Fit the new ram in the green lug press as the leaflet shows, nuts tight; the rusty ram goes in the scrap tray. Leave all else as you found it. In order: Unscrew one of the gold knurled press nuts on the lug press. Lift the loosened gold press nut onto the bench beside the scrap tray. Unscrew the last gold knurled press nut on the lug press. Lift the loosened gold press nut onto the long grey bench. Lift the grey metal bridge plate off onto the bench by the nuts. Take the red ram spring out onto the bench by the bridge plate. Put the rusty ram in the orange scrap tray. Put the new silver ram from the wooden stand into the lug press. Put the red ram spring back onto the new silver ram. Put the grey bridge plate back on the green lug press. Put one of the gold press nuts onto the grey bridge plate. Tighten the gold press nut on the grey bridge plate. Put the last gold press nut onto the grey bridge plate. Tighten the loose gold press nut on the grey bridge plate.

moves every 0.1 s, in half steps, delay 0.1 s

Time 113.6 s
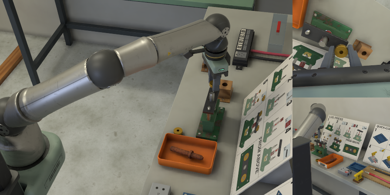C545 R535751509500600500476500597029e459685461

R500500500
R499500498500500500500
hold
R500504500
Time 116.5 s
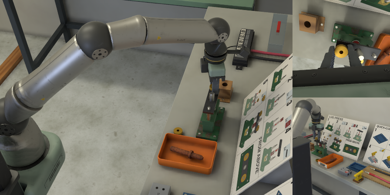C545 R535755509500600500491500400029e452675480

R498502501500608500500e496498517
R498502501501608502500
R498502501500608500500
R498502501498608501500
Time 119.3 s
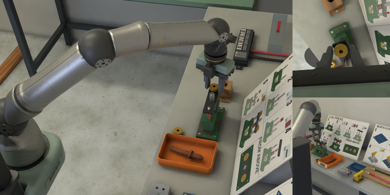C545 R535755509500600500586500449038e454677473

R500500500500392500500e511514476
R500500500500394500500
R500500500500394500500
R500500500500392500500
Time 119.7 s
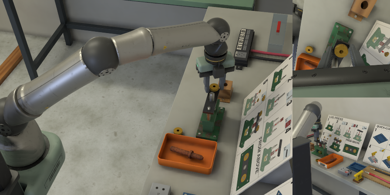C545 R535755509500600500596500529038e456680468

R500500500500392500500e510518478
R500500500500392500500
R500500500500392500500
R500500500500392500500
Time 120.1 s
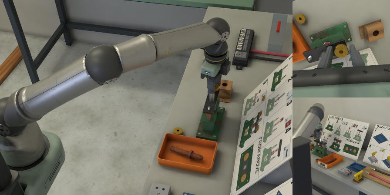C545 R535755509500600500543500590038e458683464

R500500500500400500500
R500500500500438500500
hold
hold
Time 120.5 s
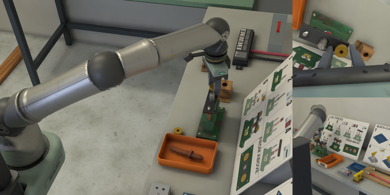C545 R535755509500600500476500597038e459686461

hold
R500500500500546500462e499498503
R500500500500592500500
R500500500500608500500
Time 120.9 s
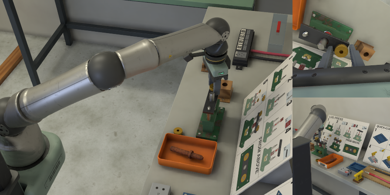C545 R535755509500600500489500599029e459686461

R500500500500608500500
R500500500500608500500e494486516
R500500500500608500500
R500500500500608500500
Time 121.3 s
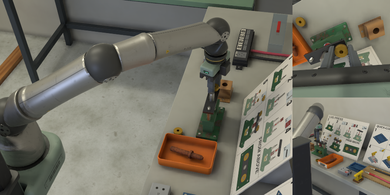C545 R535755509500600500567500575029e457682465

R500500500500608500500
R500500500500608500500
R500500500500608500500e493490518
R500500500500608500500
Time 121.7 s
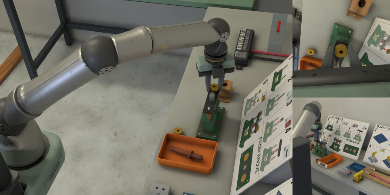C545 R535755509500600500600500500029e455679470

R500500500500608500500
R500500500498608501500
R500500500498608501500e495492519
R500500500500608500500
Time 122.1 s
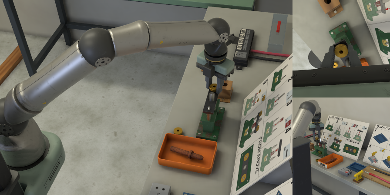C545 R535755509500600500568500426029e454677475

R500500500500606500500
R500500500500606500500
R500500500500608500500
R500500500498608501500e493498520
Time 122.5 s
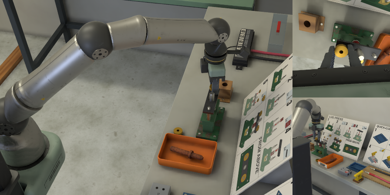C545 R535755509500600500491500400029e452675480

R500500500500608500500
R500500500500608500500
R500500500498608501500
R500500500500608500500
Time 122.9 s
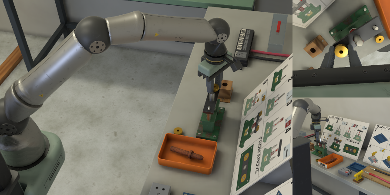C545 R535755509500600500420500440029e451674485

R500500500500608500500
R500500500498608501500e497502519
R500500500498608501500
R500500500500608500500
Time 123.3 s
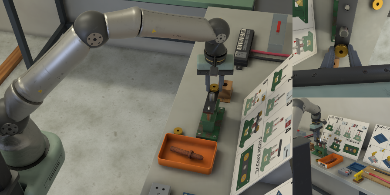C545 R535755509500600500402500519029e450674490

R500500500500592500510
R500500500500516500509
R500500500500432500500
R499500498500398500500
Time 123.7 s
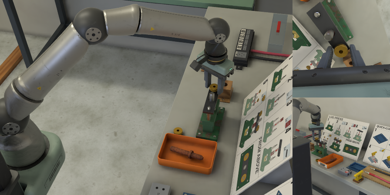C545 R535755509500600500425500566038e449674493

R500500500500392500500e507500471
R500500500500392500500
R501500497500392500500
R500500500500392500500
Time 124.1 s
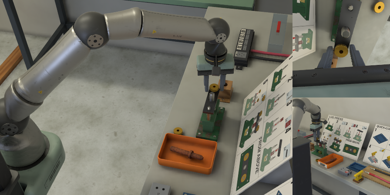C545 R535755509500600500400500491038e450674488

R500500500500392500500
R500500500500392500500
R500500500501394502500e510506472
R500500500501394502500
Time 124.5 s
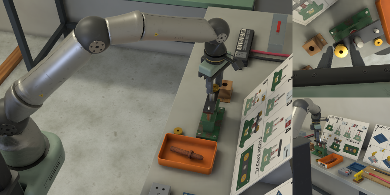C545 R535755509501600500440500420038e451674483

R500500500500392500500
R498500501500392500500
R500500500500392500500e507510475
R502500499500392500500
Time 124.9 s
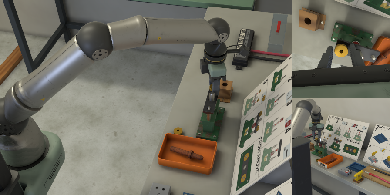C545 R535755509500600500519500402038e453675478

R500500500500392500500
R500500500500392500500
R500500500500392500500e509510475
R501500502500394500500
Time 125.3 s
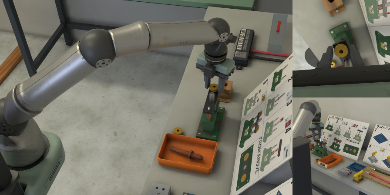C545 R535755509500600500586500449038e454677473

R500500500500394500500
R500500500500392500500
R500502500500392500500
R500500500500392500500e509516475
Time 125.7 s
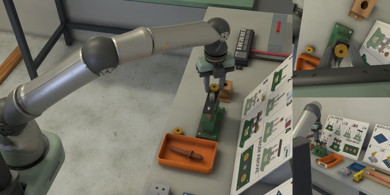C545 R535755509500600500596500529038e456680468

R500500500500392500500
R499500498500392500500
R498500501500392500500
R500502500501394502500
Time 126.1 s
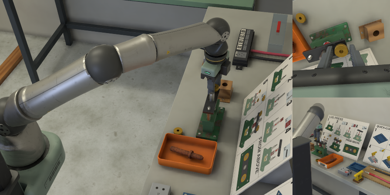C545 R535755509500600500542500591038e458683464

R502502499501400502500e509522481
R500500500500438500500
hold
hold
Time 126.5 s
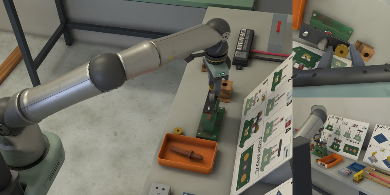C545 R535755509500600500476500597038e460687460

hold
R500500500500546500462
R500500500500592500500
R500500500500606500500
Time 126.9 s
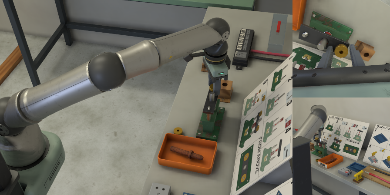C545 R535755509500600500490500599036e459686461

R500500500500608500500e493486514
R500500500499608498500
R500500500499608498500
R500500500500610500500
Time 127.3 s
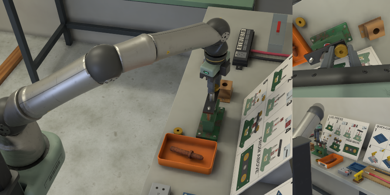C545 R535755509500600500566500575029e457682465

R500500500500608500500
R500500500500608500500e492490517
R499500498500608500500
R499500498500606500500
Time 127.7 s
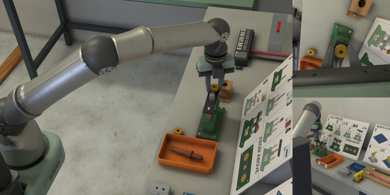C545 R535755509500600500600500500029e456679470

R499500498500608500500
R499500498498608501500e493492520
R499500498498608501500
R499500498500608500500
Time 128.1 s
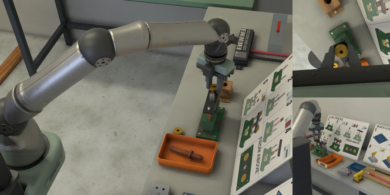C545 R535755509500600500568500426029e454677474

R499500498498608501500
R499500498498608501500
R500500500500608500500e495494518
R500500500500608500500
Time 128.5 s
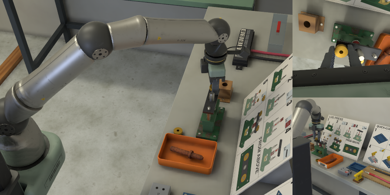C545 R535755509500600500501500400029e452675480

R500500500500608500500
R500500500498606501500
R500500500498606501500
R500500500500608500500e493498520
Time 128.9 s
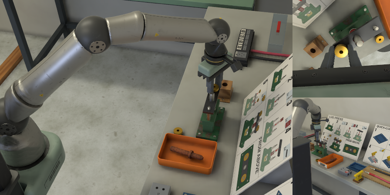C545 R535755509500600500420500440029e451674485

R500500500500608500500
R500500500498608501500
R500500500498608501500
R500500500500608500500e495500519
